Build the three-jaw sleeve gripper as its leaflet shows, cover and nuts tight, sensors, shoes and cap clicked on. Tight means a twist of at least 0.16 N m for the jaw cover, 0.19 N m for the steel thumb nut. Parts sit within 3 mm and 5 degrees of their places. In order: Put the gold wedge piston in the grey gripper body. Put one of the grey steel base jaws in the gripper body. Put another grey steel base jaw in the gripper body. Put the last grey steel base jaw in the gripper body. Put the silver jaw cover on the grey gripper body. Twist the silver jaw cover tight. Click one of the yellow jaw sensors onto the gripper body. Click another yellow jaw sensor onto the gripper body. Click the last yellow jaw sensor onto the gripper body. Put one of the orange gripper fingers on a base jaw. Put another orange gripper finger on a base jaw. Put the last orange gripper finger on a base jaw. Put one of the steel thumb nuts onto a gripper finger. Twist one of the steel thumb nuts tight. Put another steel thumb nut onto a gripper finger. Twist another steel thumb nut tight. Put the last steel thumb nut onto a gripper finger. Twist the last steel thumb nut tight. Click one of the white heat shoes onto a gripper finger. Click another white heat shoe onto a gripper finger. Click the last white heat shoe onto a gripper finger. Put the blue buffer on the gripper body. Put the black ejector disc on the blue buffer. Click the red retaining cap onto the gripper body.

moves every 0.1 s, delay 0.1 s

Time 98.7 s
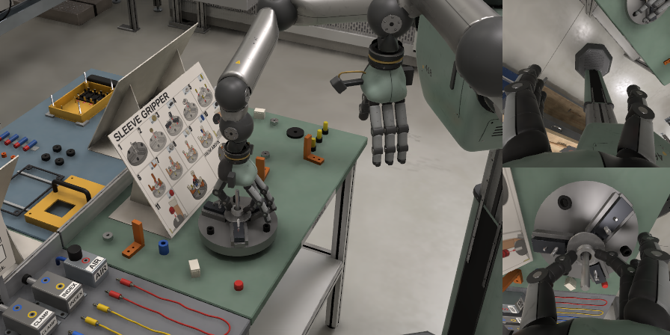C536 R489758563501600499594499465024t500477644i523580644m500519646r477579644e513658626 L554671510500600500483500599126t500576645i523426647m500426647r477426647e575596438

R501499497500551501500i500498501r500499501e500502497
R501499498500550501500e500500498
R501500498499551500500
R500500498499551500500e499500496
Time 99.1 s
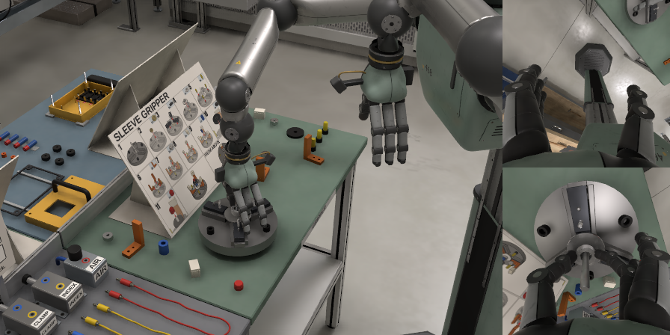C536 R489758563500600500544500410024t500477644i523578645m500519646r477578645e513658625 L554671510500600500483500599126t500576645i523426647m500426647r477426647e575596438

R500499499500551501500e499499496
R500499499500551501500e499497497
R500500499499551500500e499499497
R500500500499551500500
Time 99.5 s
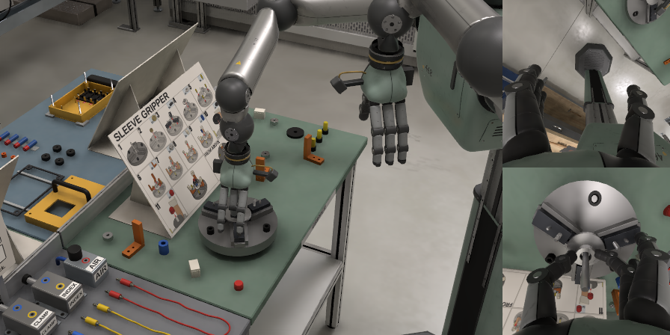C536 R489758562500600500469500405024t500477644i523578645m500519646r477578645e513658625 L554671510500600500483500599126t500576645i523426647m500426647r477426647e575596438

R500499500500552501500e500500498
R501500500500551501500
R501500500500551500500e501506500
R501499501499548500500
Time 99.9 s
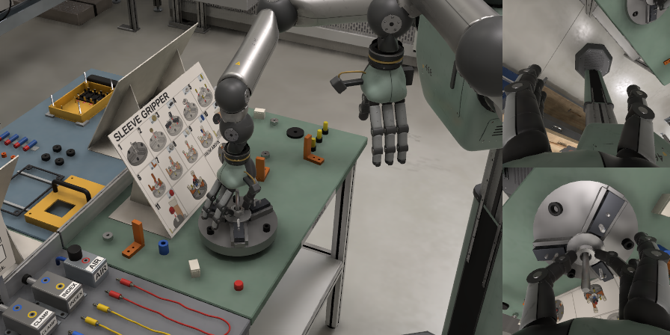C536 R489758562500600500417500445024t500477644i523578645m500519646r477578645e513659625 L554671510500600501483500599126t500576645i523426647m500426647r477426647e575596438

R502500501500529500500
R502500501500510500500
hold
hold
